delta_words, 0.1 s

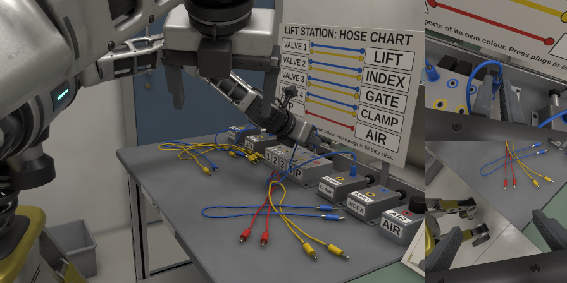R 12 113 472, 4 85 52, 99 5 -16, 100. L 265 332 953, 72 50 48, 56 -1 -83, 12. Base. Camera 431, 0 33 94, 100 0 0

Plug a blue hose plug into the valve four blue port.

R right 0 L down 2 close 12 B500500500
